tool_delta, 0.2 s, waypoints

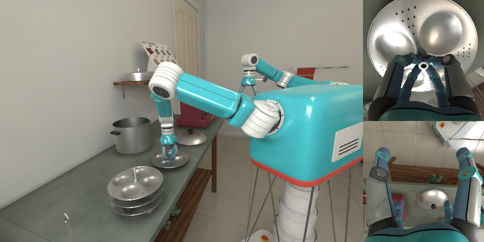R 383 202 1065, 0 100 0, -89 0 -46, 126, tips 0 -73 123, 72 0 123, 0 72 123, -72 0 123. L -80 432 820, 1 100 0, 52 -1 85, 11, tips 0 12 122, 12 0 121, 0 -13 122, -13 0 122. Base. Camera 467, -1 29 96, 100 5 0

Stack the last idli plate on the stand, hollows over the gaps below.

R501500500500500500500 L485486440500500516489t500486491i481500488m500521487r521500486 B500500499
